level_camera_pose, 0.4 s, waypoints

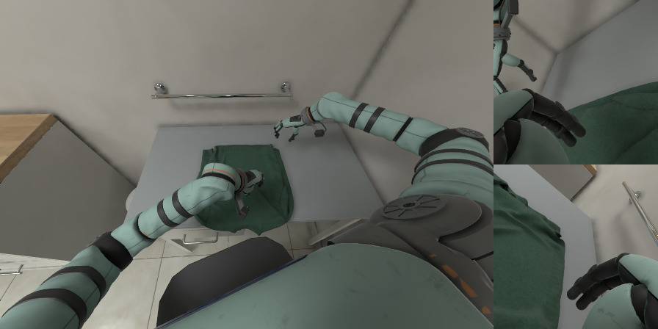R 161 480 478, -7 100 3, -93 -8 35, 40, tips 13 13 104, 18 66 105, 3 65 105. L 31 485 248, 6 100 7, -71 9 -70, 35, tips 13 -15 104, 18 -63 106, 3 -63 105. Base. Head -22 52. Camera 828, 2 82 58, 100 -2 0
R540620370493600503407492535040t500500500i500500500m500500500 L508621312506600507429509430035t500500500i500500500m500500500 B500500500 E500500

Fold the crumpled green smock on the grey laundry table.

R540621380500600500403500524040 L543621311500600500416500446035m500500499 E501500
